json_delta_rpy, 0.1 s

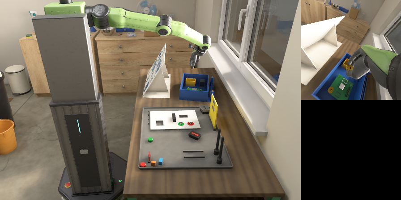R 198 -721 210, 2 20 -98, 99 -13 -1, 18, tips 15 31 124, 23 64 124, 7 64 126, -10 43 56. Base. Camera -1316 -328 825, 87 -6 -49, -8 -100 -2

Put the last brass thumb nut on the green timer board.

{"arm": {"position": {"x": -1.0, "y": 0.2, "z": 0.0}, "grip": 0.02}, "base": {"forward": 0.0, "left": 0.0, "turn_left": 1.2}}
